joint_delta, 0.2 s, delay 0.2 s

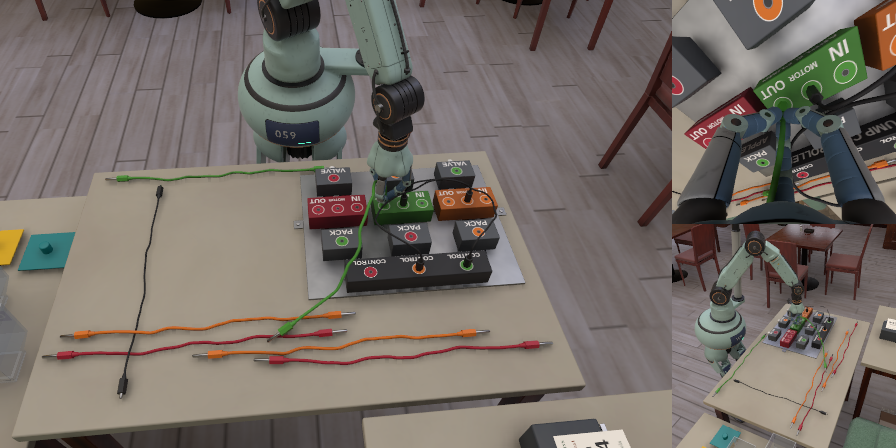R joints -32 26 115 -7 33 2, 363 237 85, 1 0 -100, 81 59 0, 3, tips 0 -11 147, 8 4 146, -8 4 146. Torso joints 283. Base. Camera 1131 138 884, -65 -1 -76, -3 100 1

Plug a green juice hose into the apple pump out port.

R499480496505528494520t500492499i509506502m491506501 B500500500
